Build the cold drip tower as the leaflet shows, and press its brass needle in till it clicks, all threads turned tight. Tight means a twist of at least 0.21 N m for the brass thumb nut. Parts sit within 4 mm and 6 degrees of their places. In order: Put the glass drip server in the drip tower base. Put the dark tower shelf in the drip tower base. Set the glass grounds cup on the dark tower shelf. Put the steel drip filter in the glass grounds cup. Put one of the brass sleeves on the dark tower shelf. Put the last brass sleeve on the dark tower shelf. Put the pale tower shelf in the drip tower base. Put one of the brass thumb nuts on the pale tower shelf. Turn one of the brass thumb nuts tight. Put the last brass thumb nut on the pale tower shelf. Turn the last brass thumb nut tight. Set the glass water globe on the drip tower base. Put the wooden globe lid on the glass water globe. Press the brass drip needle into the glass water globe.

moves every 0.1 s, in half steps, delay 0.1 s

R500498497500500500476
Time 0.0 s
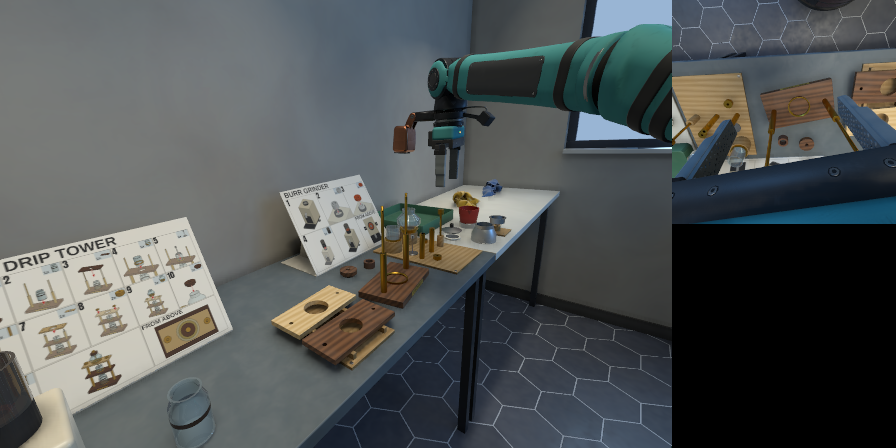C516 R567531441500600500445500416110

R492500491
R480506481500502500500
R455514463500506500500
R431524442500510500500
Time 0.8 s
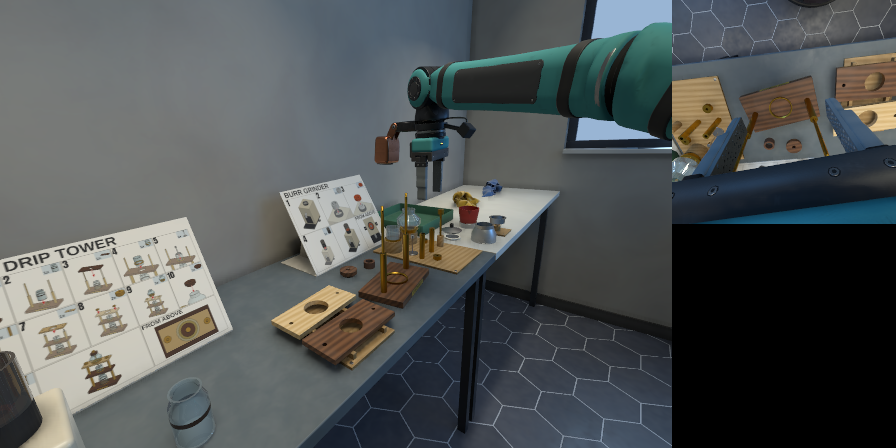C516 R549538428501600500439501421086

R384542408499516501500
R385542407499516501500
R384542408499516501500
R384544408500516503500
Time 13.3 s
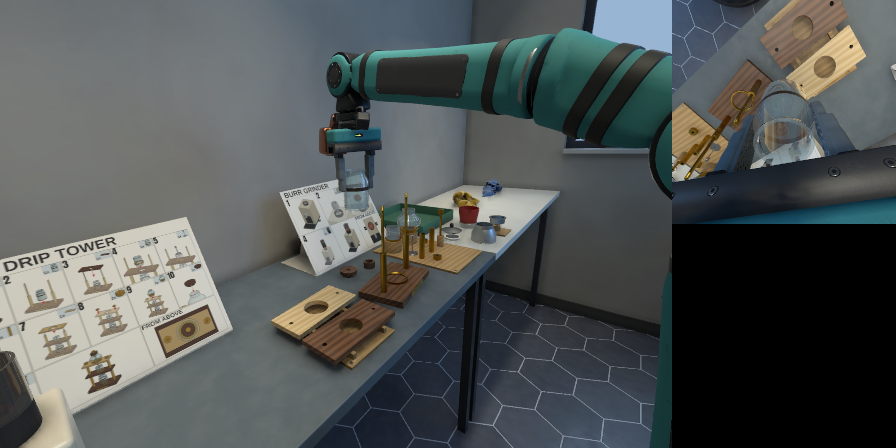C516 R513526427500600499408499461056

R601466611
R601482611
R592494601501502499500
R577504584
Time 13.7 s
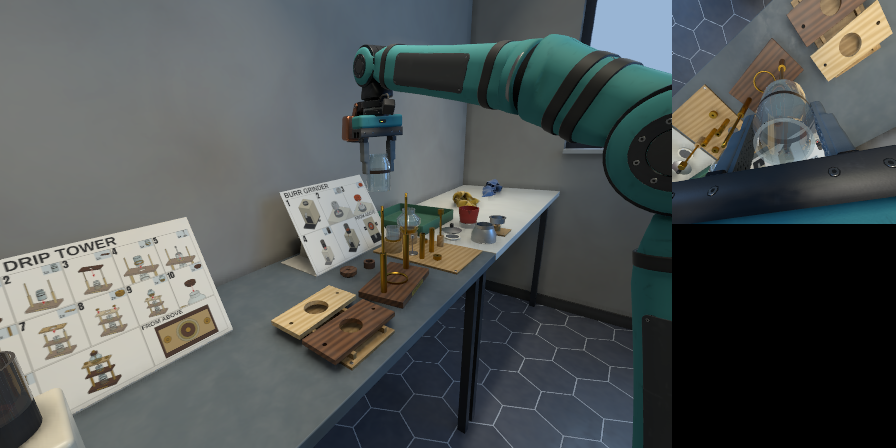C516 R528522444500600499408499461056

R554532559
R534562537
R522600521
R515624513
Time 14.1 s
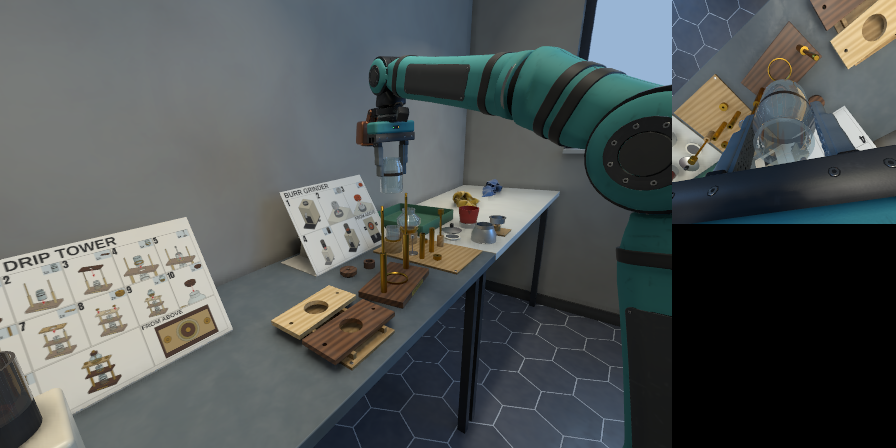C516 R535530452500600499408500462056

R515636511
R512632508500500500500
R510608505
R504582502
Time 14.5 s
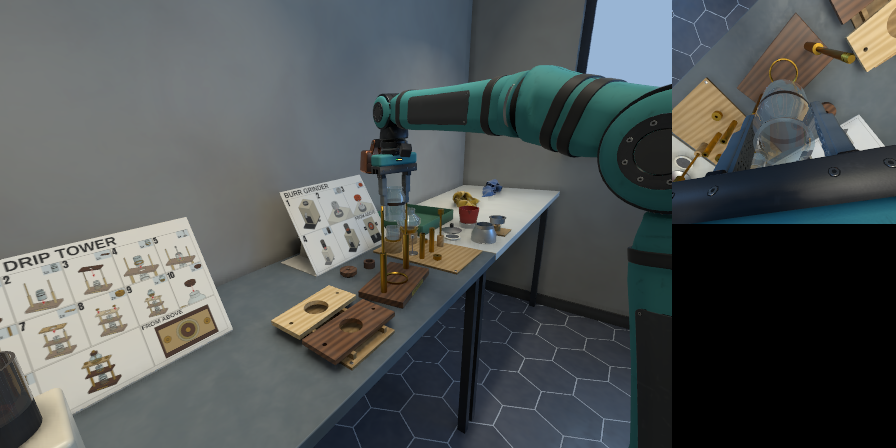C516 R537550454501600499407500462056

R503548500
hold
hold
hold
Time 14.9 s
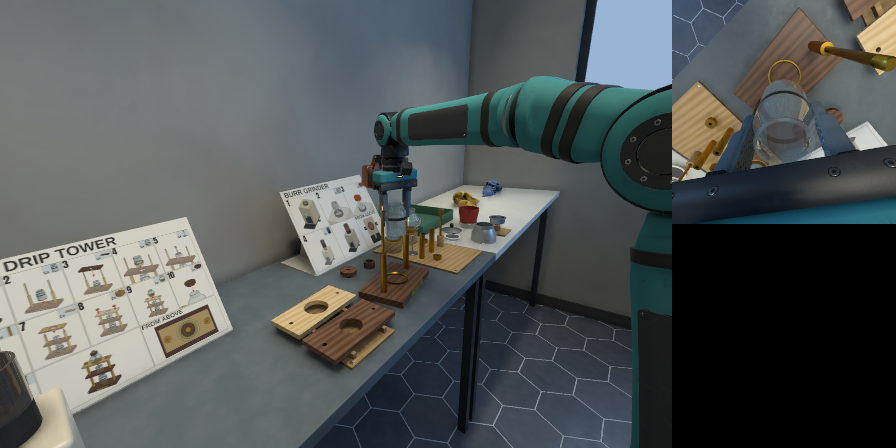C516 R538556455500600499407500462056

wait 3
R499496496
R497496494
hold
hold
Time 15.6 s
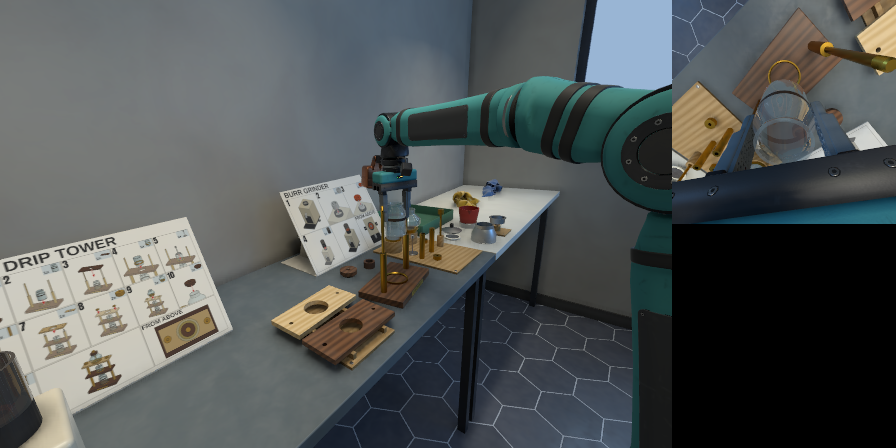C516 R537557454500600499407500462056

hold
hold
R502512496
R500526497
R500540497
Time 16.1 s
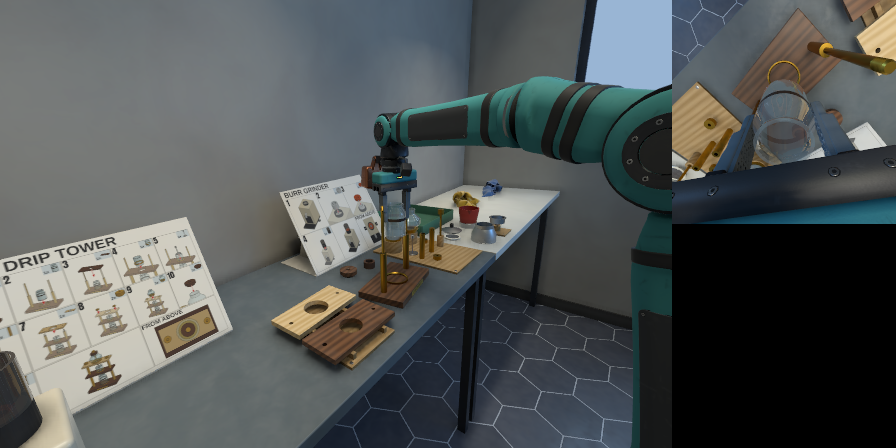C516 R537558454501600499407500462056

R500548497
R500562497
R500572497
R500582497
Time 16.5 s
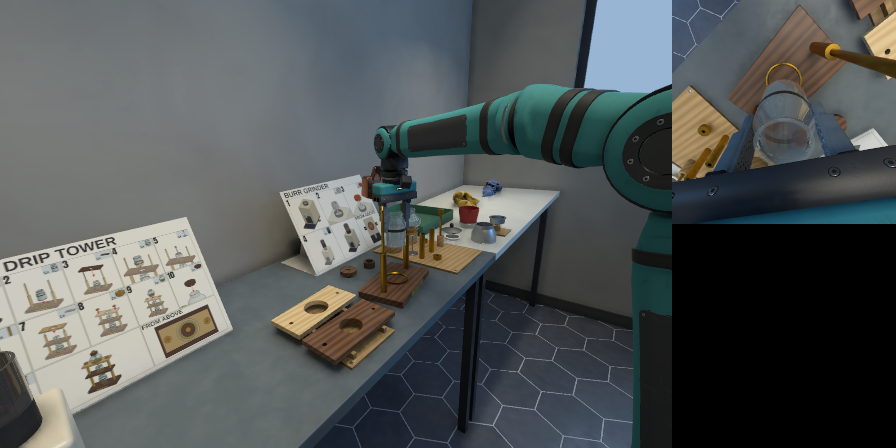C516 R537567454501600499407500462056

R500586497
R502588496
R502586496
R502574496
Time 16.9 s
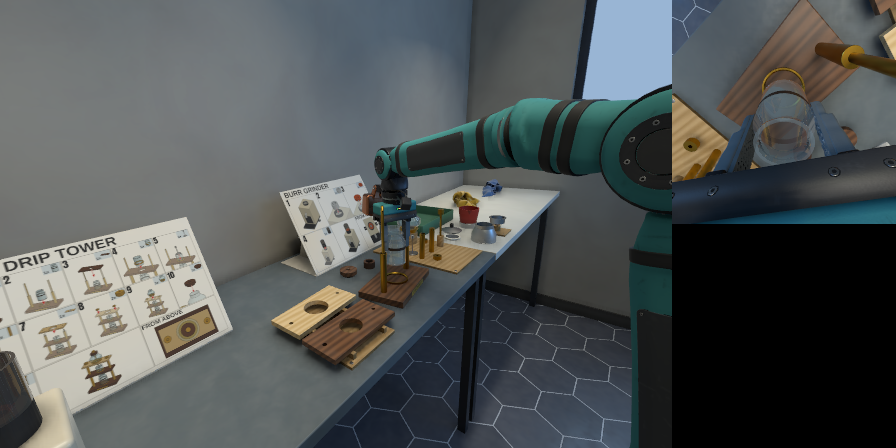C516 R537581454501600499407500462056

R501560499
R501546499
R500534497
R500522497
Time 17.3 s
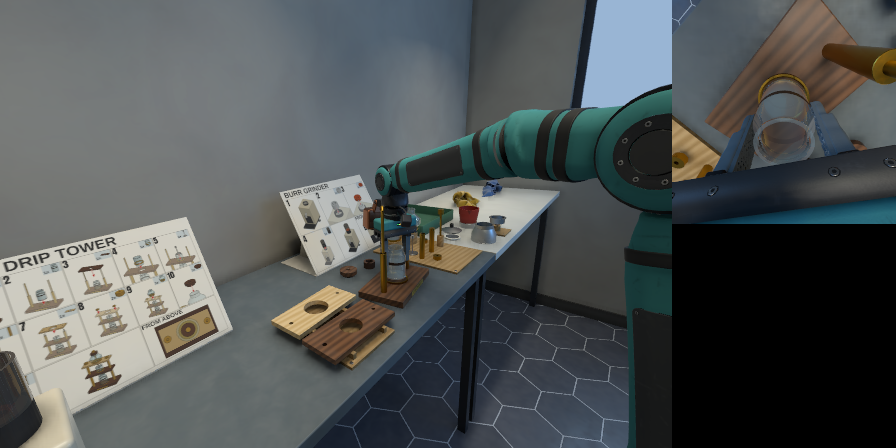C516 R537590454501600499407500462056

hold
hold
hold
R500500497500500500520
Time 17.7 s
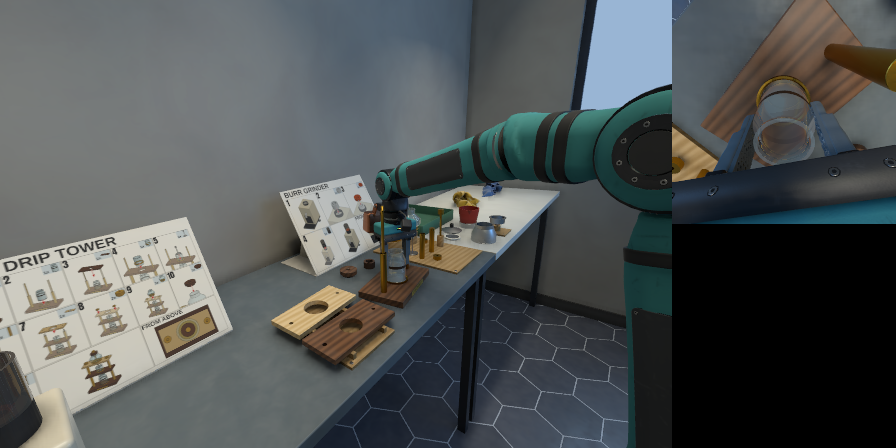C516 R537591454500600499407500462056

hold
hold
hold
R501492499
R501472499
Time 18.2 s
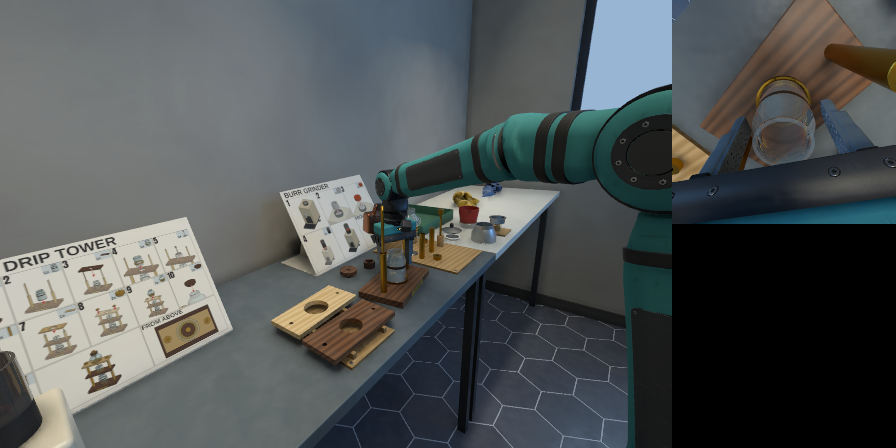C516 R537592454500600499407500462076

R501444499
R500408497
R500378497
R500358497
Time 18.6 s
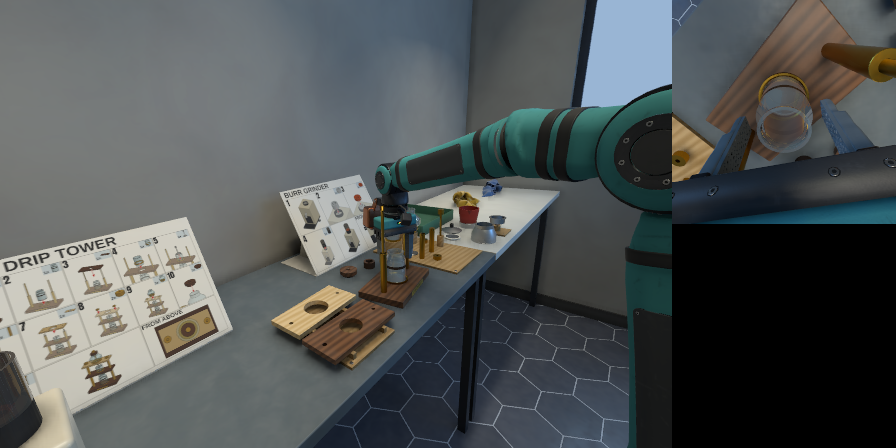C516 R537585454500600499407500462076

R499350496500502500526
R495348488500506500500
R490348480500510500500
R484350468500516500500
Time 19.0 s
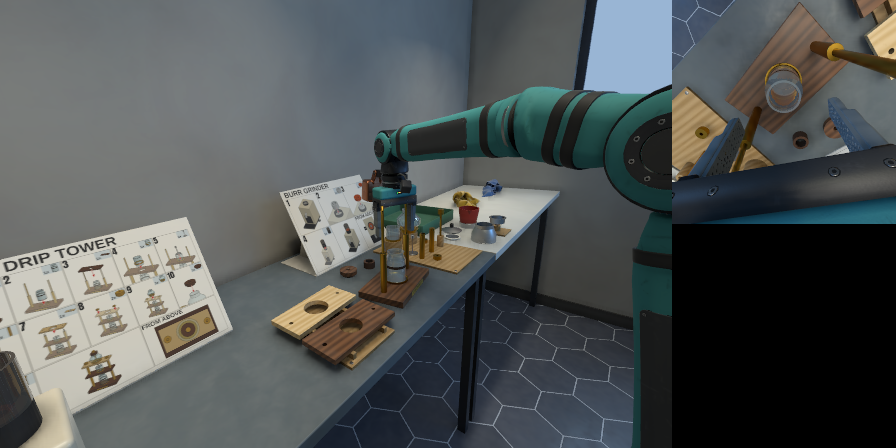C516 R537561454500600499407500463102

R478358458500522500500
R473384446500530500500
R468416438500536500500
R460454426500542500500
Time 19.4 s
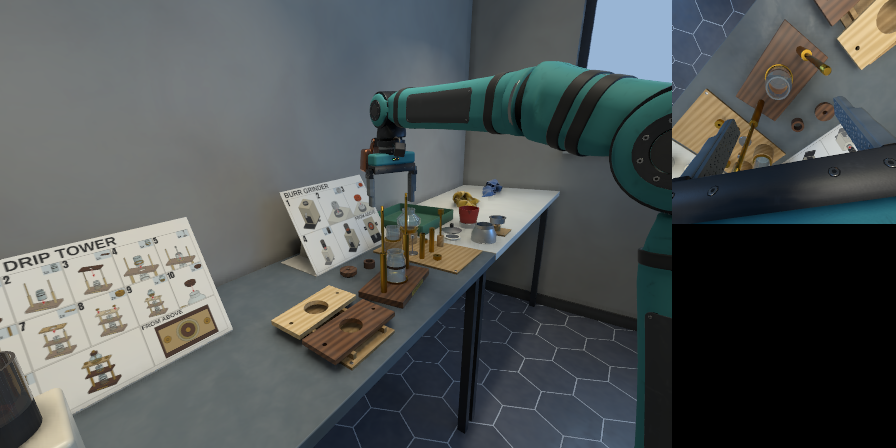C516 R533541448500600499403500475102

R454484420500548500500
R450504413500550500500
R449512411500552500500
R449518408500552500500
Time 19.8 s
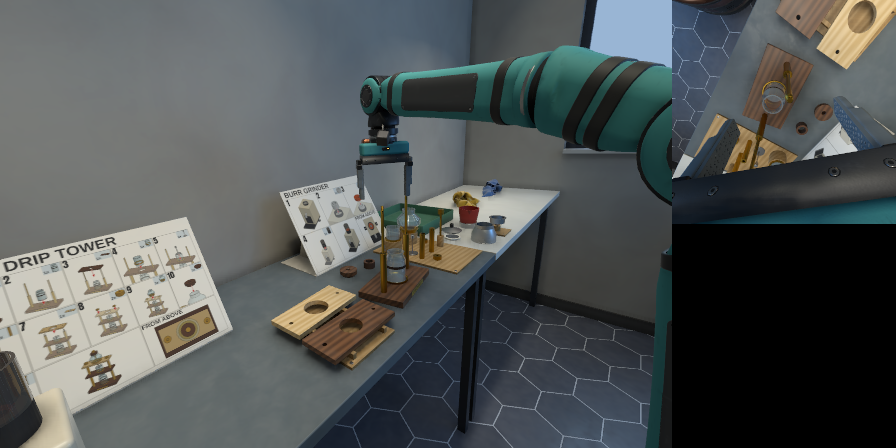C516 R526538436500600500400500499102

R449518411500552500500
R450520410500552500500
R449520408500552500500
R449520408500552500500
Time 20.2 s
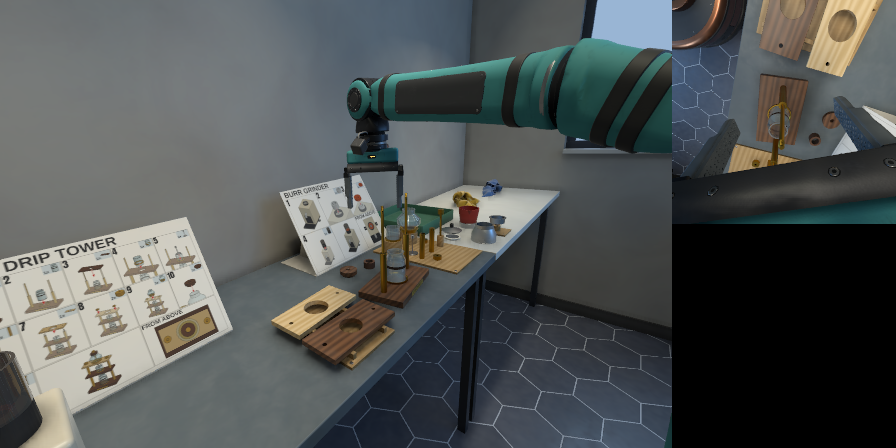C516 R518541423500600500404501527102

R449520408500554500500
R449520411501554501500
R450524413501552501500
R458546424499544501500
